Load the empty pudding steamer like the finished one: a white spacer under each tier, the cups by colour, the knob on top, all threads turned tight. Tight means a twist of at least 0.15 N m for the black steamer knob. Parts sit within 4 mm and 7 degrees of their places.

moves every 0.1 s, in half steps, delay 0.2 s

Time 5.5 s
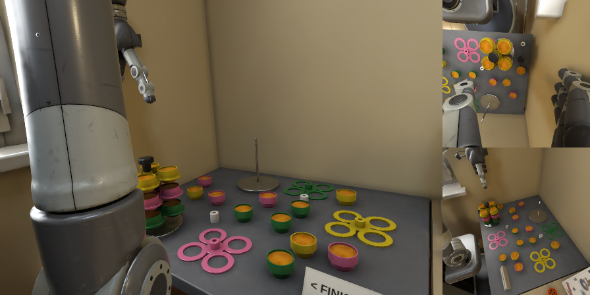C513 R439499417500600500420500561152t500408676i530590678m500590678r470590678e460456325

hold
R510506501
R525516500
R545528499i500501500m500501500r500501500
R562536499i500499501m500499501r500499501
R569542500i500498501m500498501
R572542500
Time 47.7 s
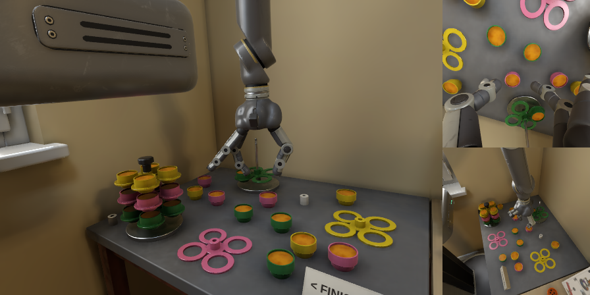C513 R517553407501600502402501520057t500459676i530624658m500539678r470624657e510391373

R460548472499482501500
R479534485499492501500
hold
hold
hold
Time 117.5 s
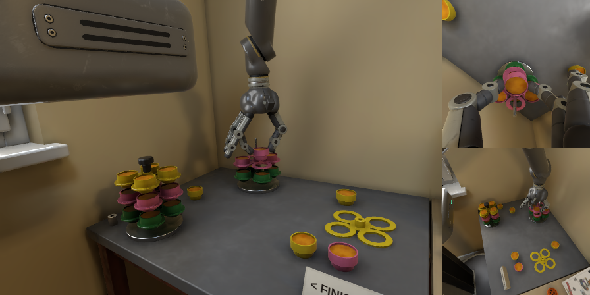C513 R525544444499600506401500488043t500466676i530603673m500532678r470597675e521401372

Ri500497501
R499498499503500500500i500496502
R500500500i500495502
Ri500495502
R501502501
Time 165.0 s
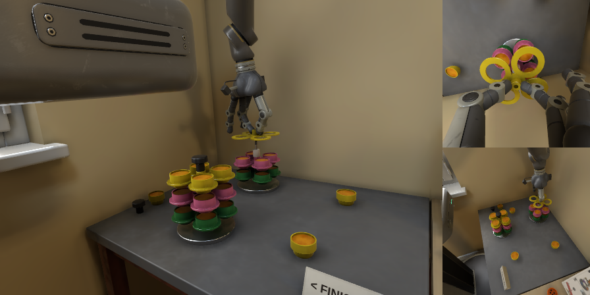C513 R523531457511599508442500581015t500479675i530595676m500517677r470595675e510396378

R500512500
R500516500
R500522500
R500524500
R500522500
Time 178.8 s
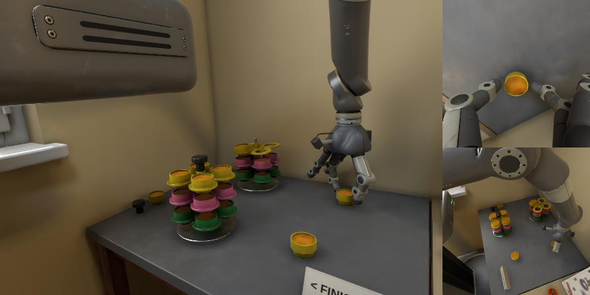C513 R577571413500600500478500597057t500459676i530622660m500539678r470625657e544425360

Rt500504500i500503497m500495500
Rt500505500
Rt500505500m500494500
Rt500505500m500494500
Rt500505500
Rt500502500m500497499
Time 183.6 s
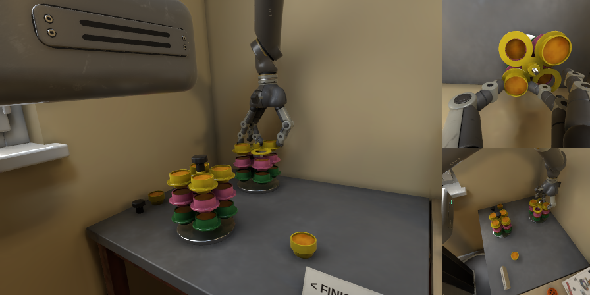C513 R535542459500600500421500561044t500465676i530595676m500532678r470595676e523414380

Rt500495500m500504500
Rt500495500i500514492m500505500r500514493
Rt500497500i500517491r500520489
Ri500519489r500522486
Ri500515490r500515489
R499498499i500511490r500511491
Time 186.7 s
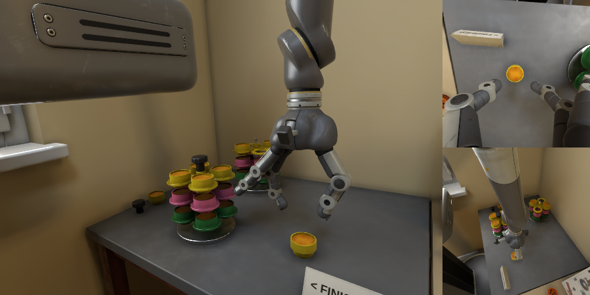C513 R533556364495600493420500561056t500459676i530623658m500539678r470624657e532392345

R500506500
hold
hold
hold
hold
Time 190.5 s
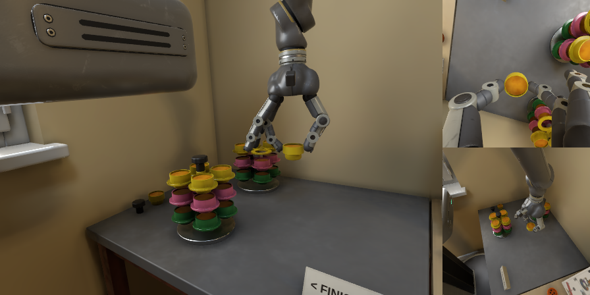C513 R538531402497600492405500532043t500466676i530599675m500532678r470598675e528387345

R473492605500480500500
R475496606500480500500
R475496606500480500500
R473494605503480500500
R475490604503480500500
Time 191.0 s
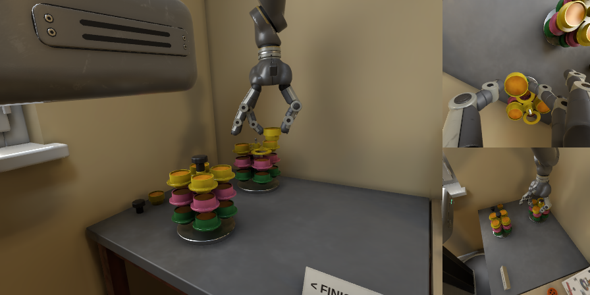C513 R530526434498600490401499511043t500466676i530598675m500532678r470597676e525398365

R475490601501482499500
R476490599501484499500
R479508585501484499500
R485536561501486499500
R492554537501490501500
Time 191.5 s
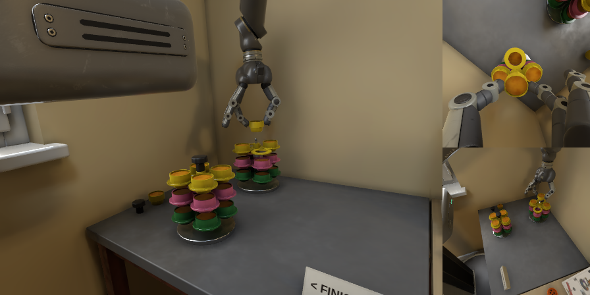C513 R524524459500600491400499494043t500466676i530598675m500532678r470597676e519407379

R497552517
R500536503501498499500
R501514499
hold
hold
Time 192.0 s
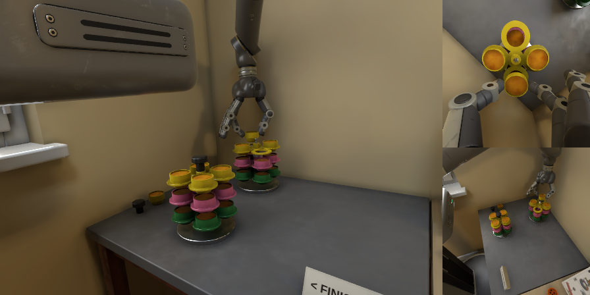C513 R521535469500600490401499486043t500466676i530598675m500532678r470597676e516420389

hold
R499504499
R499510499501500499500
R501514499
R501516499e508514500
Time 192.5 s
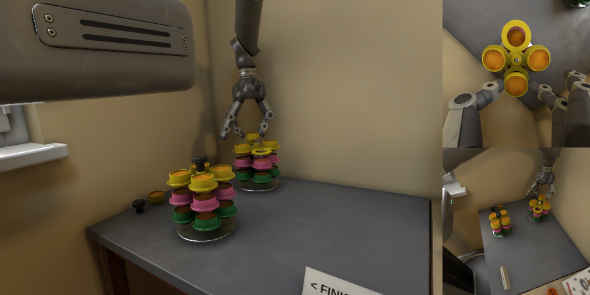C513 R521536469501600491401500486043t500466676i530598675m500532678r470597676e517420389

R500518500
R500516500
R500510500
R499508499
R500506500
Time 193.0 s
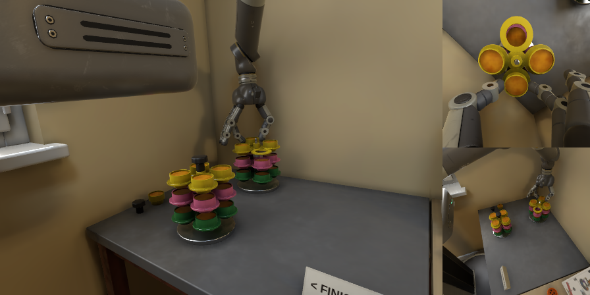C513 R522541469501600491401500486043t500466676i530598675m500532678r470597676e518423389

R500504500
R500502500
hold
hold
Rt500507498i500499500m500489497
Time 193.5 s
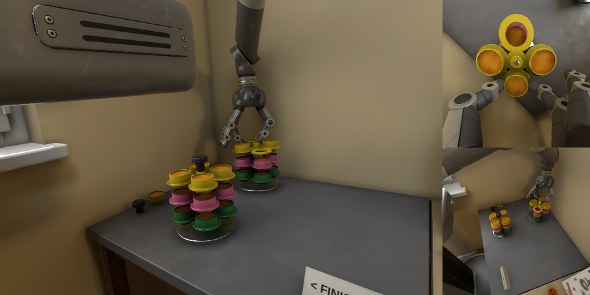C513 R521542469501600491401500486043t500466676i530598675m500532678r470597676e518424389

Rt500503499m500496499
Rt500499500i500501500m500501500
Rt500498500i500501500m500502500
Rt500497500m500503500
Rt500496500m500504500
Rt500495500i500513492m500504500r500513492
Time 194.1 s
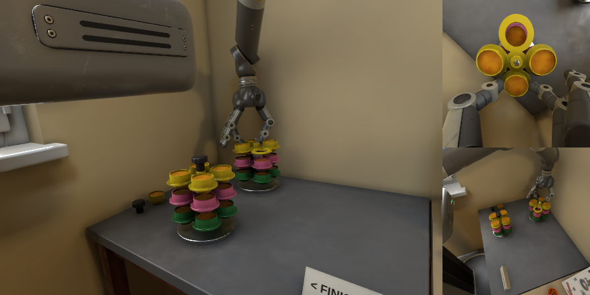C513 R522542469501600491401500486046t500464676i530599675m500534678r470597676e518424389

Ri500519488r500516490
Ri500519487m500502500r500516490
Ri500513490r500515489
R500498500i500509493r500512491
R494482497i500506495r500509493
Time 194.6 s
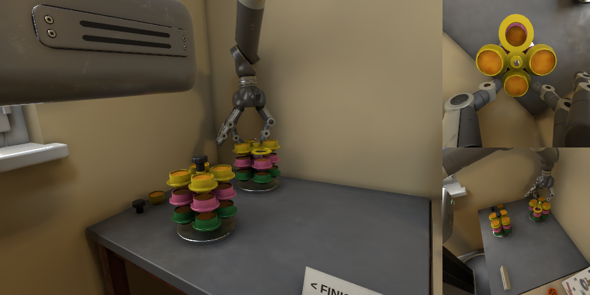C513 R521542469501600491401500486055t500459676i530615665m500538678r470612667e518424389

R486466492501498501500
R462464482504488501500
R436472471507476501500i500501499
R415484462507466501500
R406494459509462503500
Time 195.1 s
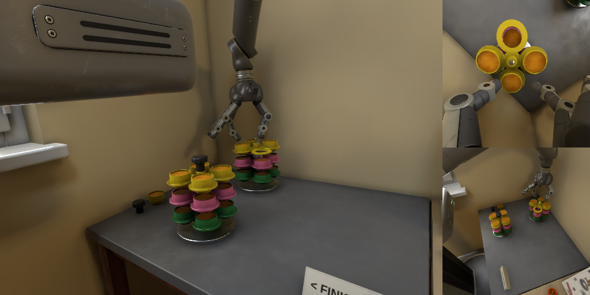C513 R517537467501600493402500482056t500459676i530624658m500538678r470624657e518417387

R405500458509458506500
R405500457510456507500r500500499
R405498457511454508500e505478480
R405500457509454508500r500501499
R407508457507454510500r500503497
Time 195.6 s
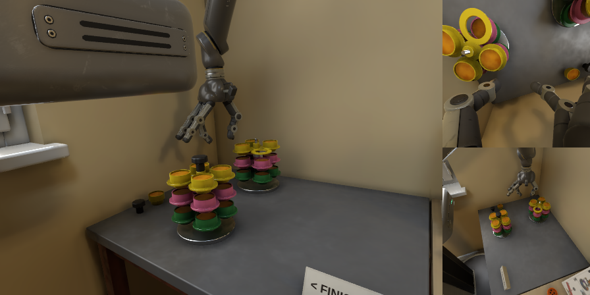C513 R492535456499600502415501448056t500459676i530624657m500538678r470624658e515404380

R408518460509452511500r500503497
R410530463507454513500r500505496
R416542463504456513500r500503497
R425556469506456511500
R433568471506458511500r500504496
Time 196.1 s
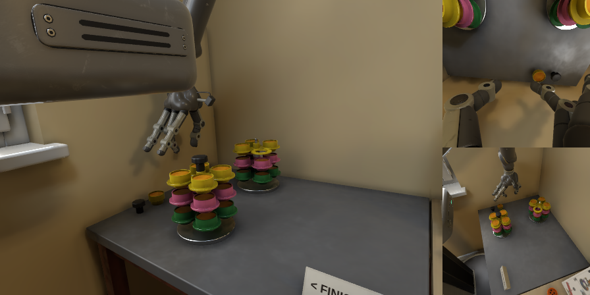C513 R466538445488599508447500415056t500459676i530624657m500539678r470621661e516403379

R442576474503462511500r500503497
R450574477502468510500
R463562484500478506500e502562527
R476546490500490503500r500503497e497544520
R490526496501496501500e495520511
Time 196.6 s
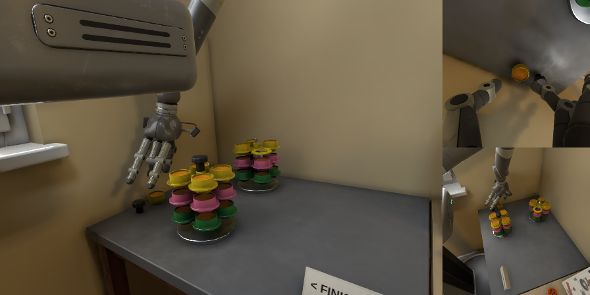C513 R447557437476597505482500402056t500459676i530624657m500539678r470620661e516419389

Rr500503497
Rr500503497
Rr500503497
Rr500503497
Rr500504496
R500506500
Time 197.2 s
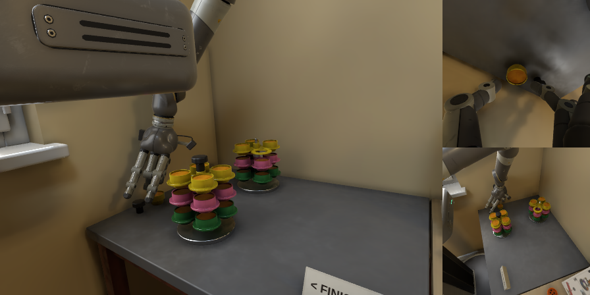C513 R444564436474597504487500401056t500459676i530624657m500539678r470616664e515425391

R501516499r500506495
R501524499499500501500
R500524500
R500522500r500505496
R499518499r500505496
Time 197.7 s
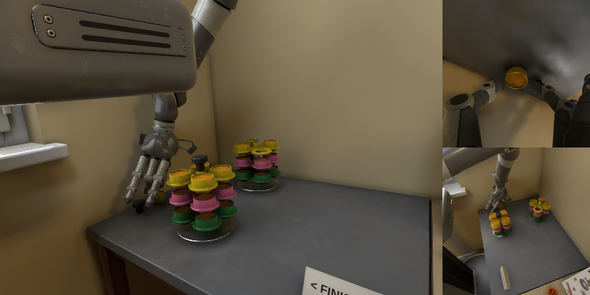C513 R444567436474596503487500401056t500459676i530624657m500539678r470617663e515427392

R500510500r500505496
Rr500504496
Rr500503497
hold
hold
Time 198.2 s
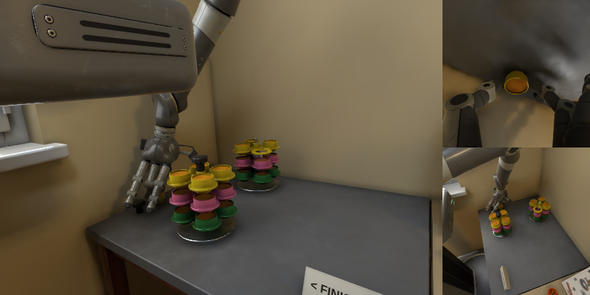C513 R444571436474596503487500401056t500459676i530624657m500539678r470623659e515430394

Rt500505500m500496500
hold
Rm500496500
Rt500504500m500496500
Rt500504500m500496500
Rt500504500m500496500
Rt500501500
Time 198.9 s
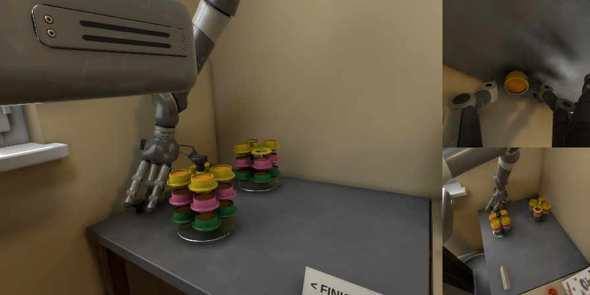C513 R444571436474596503487500401047t500464676i530624657m500534678r470624657e515430394

Rt500505499i500495504m500492498r500495504
Rt500508498i500493506m500486496r500493506
Rt500509498i500493506m500486496r500492506
R501490499t500510497i500492506m500485496r500492506
R507472498i500492506r500492506
R523458497500506500500t500510498i500492506r500492505
R547452492500518500500i500492505r500492505
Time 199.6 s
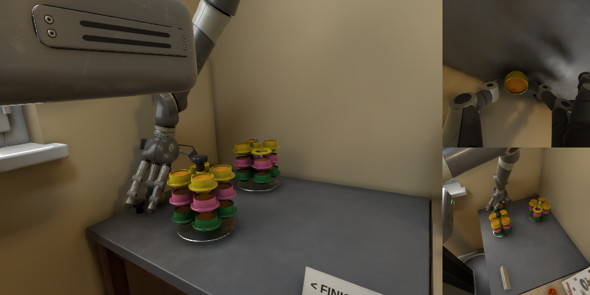C513 R444570436474596503487500401043t500465676i530617664m500532677r470616664e515430393

R566446492500526500500i500492505r500492505
R575438495500532500500i500493504r500492505
R569428498500536500500i500492504r500492505
R559418502499538499500r500491504
R557416505499540499500i500494503r500494503
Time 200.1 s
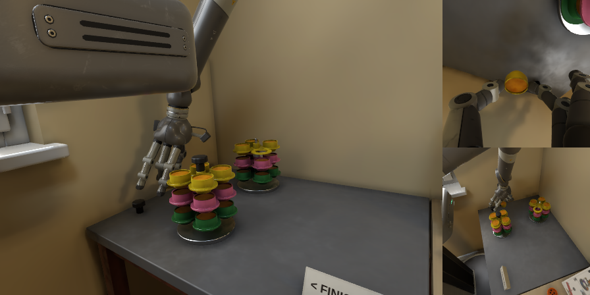C513 R458556435475596508469500405043t500466676i530605672m500532677r470604672e522416382

R558416509500542500500i500495502r500496502e512440433
R567424509499542501500e513450435
R579438510499542501500e509458442
R589456514500542500500e508470452
R595476517500542500500e509484465
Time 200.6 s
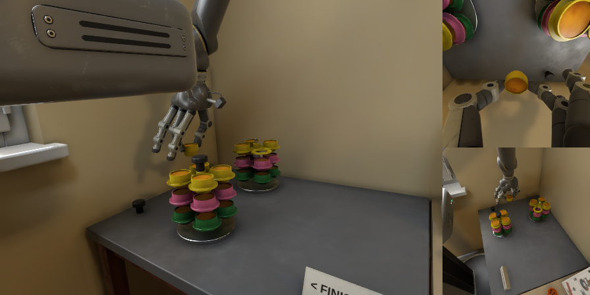C513 R475533436480597517435500424043t500466676i530595676m500532677r470595676e526398364

R601490517500542500500e511494474
R603496517499542499500e510500481
R602500516500540497500
R601500517501538499500
R594508516501534499500
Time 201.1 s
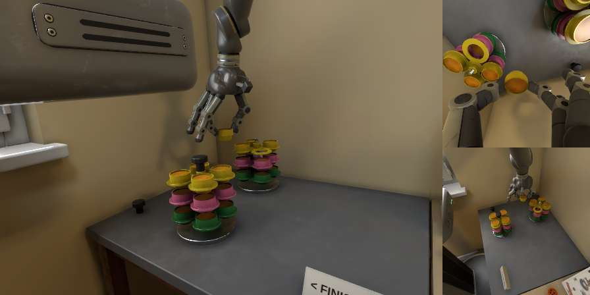C513 R502526441489597523410500457043t500466676i530595676m500532677r470595676e529393354

R577524513500528500500
R550538509500520500500
R524542504500512497500
R507532501
hold
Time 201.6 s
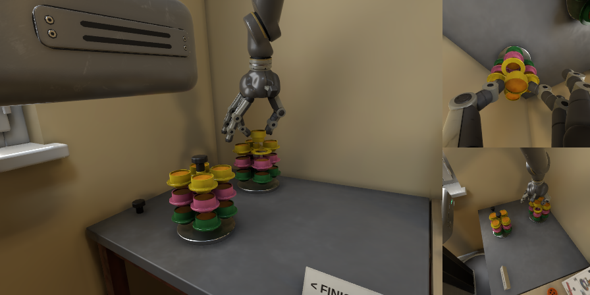C513 R525531445495597525401499485043t500466676i530595676m500532677r470595676e532398354

hold
R501498499
hold
R500502500
R499506501
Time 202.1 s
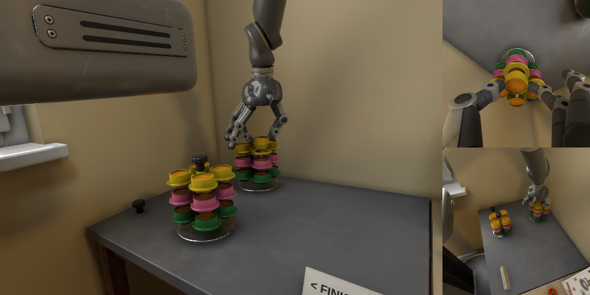C513 R526536445497597525401501487043t500466676i530595676m500532677r470595676e532399357

R499512501
R499514501
R500516500
R500516500
R500514500
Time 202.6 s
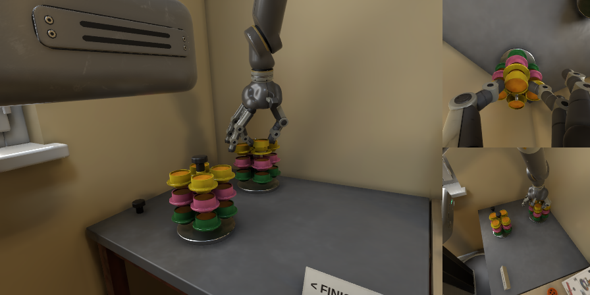C513 R526538445497597525401501487043t500466676i530595676m500532677r470595676e532401358

R500510500
R500506500
R501504499
R501504499
hold
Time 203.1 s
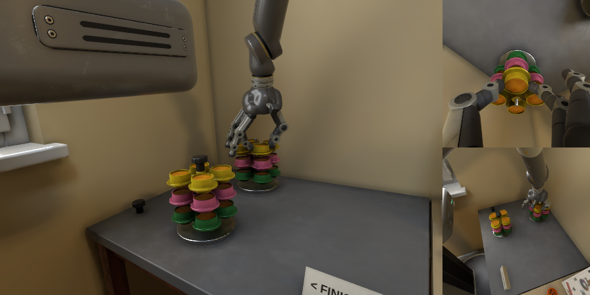C513 R526542445497597525401501487043t500466676i530595676m500532677r470595676e532403360

hold
Rt500508498m500489498
Rt500503499m500496499
Rt500499500m500501500
Rt500498500m500502500
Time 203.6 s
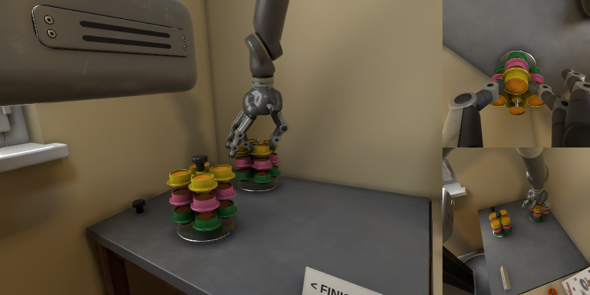C513 R526542445497597525401501487043t500466676i530595676m500532678r470595676e532403360

Rt500497500m500503500
Rt500495500m500504500
Rt500495500i500514493m500504500r500514492
Ri500520489r500517491
Ri500520488m500502500r500517490
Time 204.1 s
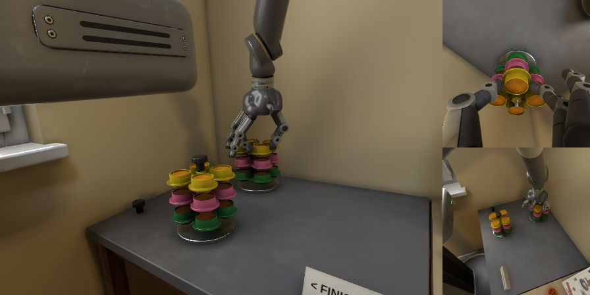C513 R526542445497597525401501487051t500462676i530595676m500536678r470595676e532403360

Ri500516489r500516489
R497496500i500511491r500512491
R493482499i500507494r500509492
R484468496r500505496
R460466489499492501500i500502498r500503497
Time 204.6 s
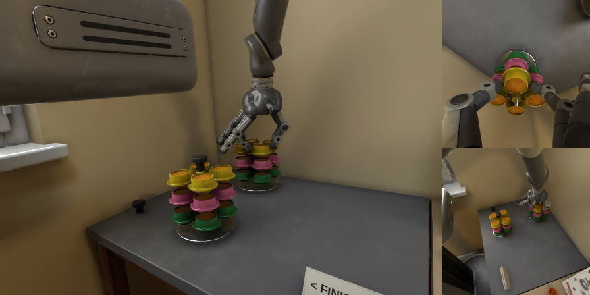C513 R526541445497597525401501487056t500459676i530621660m500539678r470621660e532403360

R430472483499482501500r500505496
R413484480497476500500i500501499
R404494479496474499500r500503497
R401500476496472499500e476486516
R402500474497468500500e479490516
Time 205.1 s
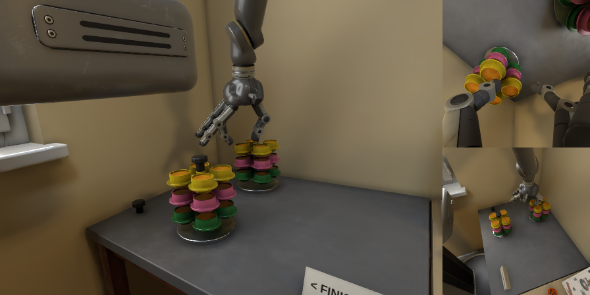C513 R509534441494597523404500473056t500459676i530624657m500539678r470624657e527395358

R402500474497468500500e475490520
R401500476496468499500
R399502477496468499500
R401506476496466499500
R402512475496466499500
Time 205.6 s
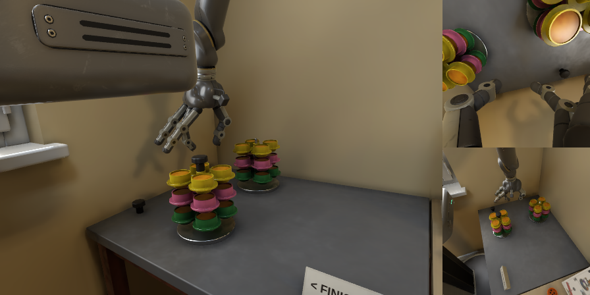C513 R481534434489598518416501445056t500459676i530624657m500539678r470625657e519391364

R403522476496468499500
R408536477496468499500
R412546479499468499500
R421558481499470499500
R428568483497472497500e454550567
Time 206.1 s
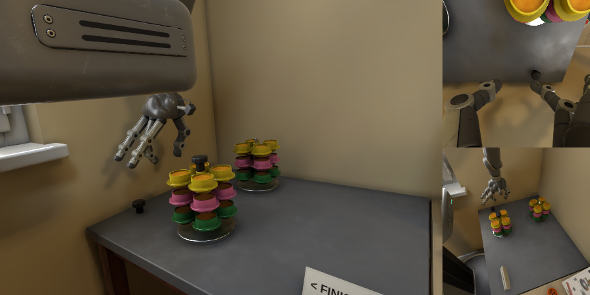C513 R455541427487599511438500422056t500459676i530624657m500539678r470625657e508393377

R436572485499474499500
R446570487499478499500
R460558489501486499500
R474544492501492499500
R489522497
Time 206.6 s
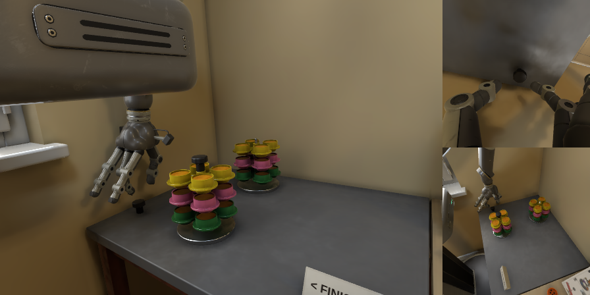C513 R437560423487599505458499409056t500459676i530624657m500539678r470625657e494407394

hold
hold
hold
hold
hold
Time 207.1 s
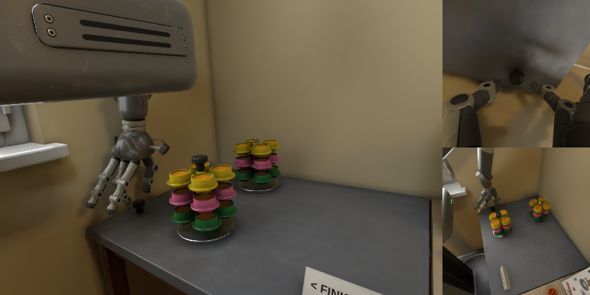C513 R435564422487599506461500408056t500459676i530624657m500539678r470625657e489411398

R501510499t500505500m500495500
R503522497
R501526499
R500524500t500502500m500497500r500499501
R500520500t500505499i500496504m500492499r500496504
R500514500t500502500i500500501m500498500r500500501
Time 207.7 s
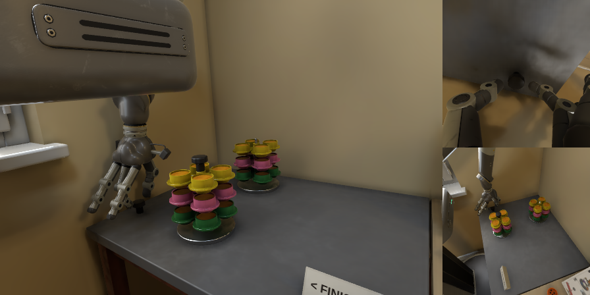C513 R435568422487599506461500408048t500463676i530624657m500534678r470625657e489413400

R500506500t500505499i500497503m500493499r500497503
Rt500499501i500501498m500503501r500501498
hold
Ri500503497r500503497
Rt500504500m500496500
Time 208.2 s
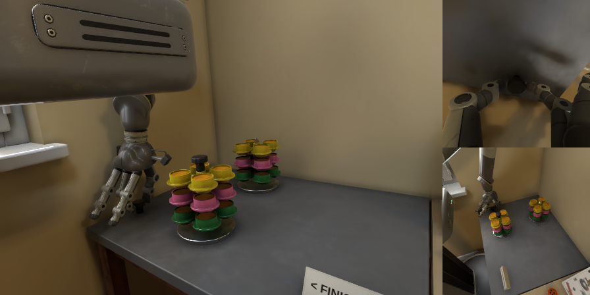C513 R435571422487599506461500408038t500467675i530622660m500528677r470622660e488416401

Rt500511500m500492500
Rt500502499m500497499
Rt500506499i500501499m500492498r500501499
Rt500509497i500498502m500485495r500497502
Rt500512497i500494505m500482495r500494505
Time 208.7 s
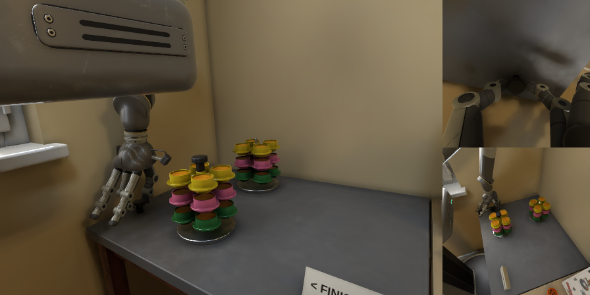C513 R435571422487599506461500408033t500471676i530621660m500527678r470621660e488416401

R501498499i500492506m500484495r500493505
R504482501t500512497i500492506m500484495r500495504e514490491
R509462503i500494505r500496503e521474481
R520440505499506501500i500494504r500499501
R528424511499512501500i500497502
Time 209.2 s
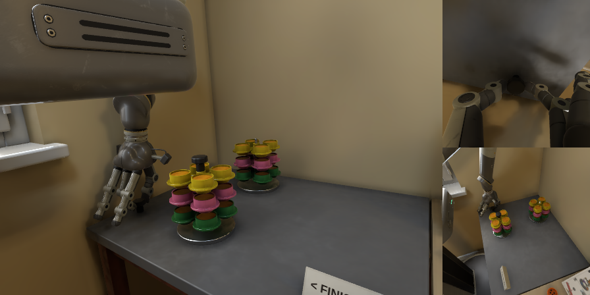C513 R435570422487599506461500408030t500472676i530613667m500525677r470610669e489415400

R538416515500518500500
R544412518500520500500
R550412518499522499500
R557416522497522500500
R564424526499524501500
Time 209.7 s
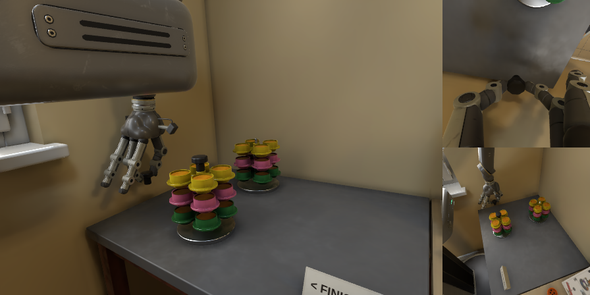C513 R444549426488599508450500414030t500472676i530606672m500525678r470608670e498400388

R573434529500524500500
R581448531500524500500
R588460536500526500500
R594474538500526500500e541504467
R597486538500526500500
